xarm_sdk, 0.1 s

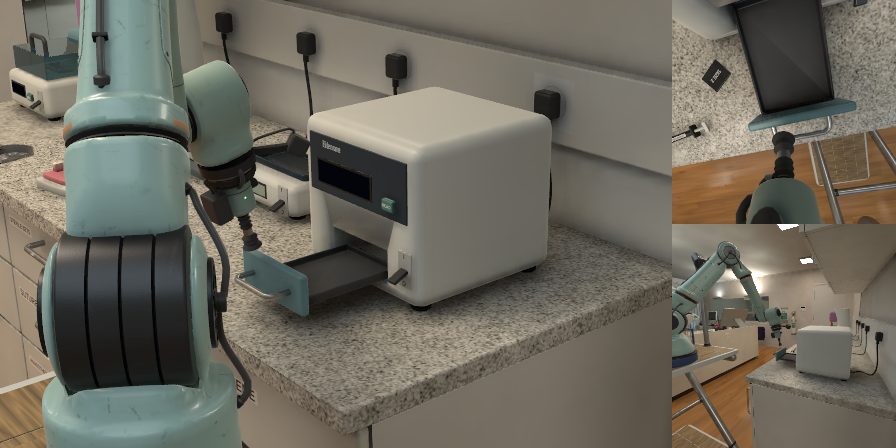R 611 333 96, 24 0 -97, 0 -100 0, 40. Camera -66 -772 615, 55 75 -36, 80 -60 -3
arm.set_servo_cartesian([610.8, 332.6, 95.9, 179.9, -13.6, 0.2])
arm.set_gripper_position(850)

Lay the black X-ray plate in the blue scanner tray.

arm.set_servo_cartesian([632.1, 368.8, 98.8, 179.7, -9.7, -0.3])
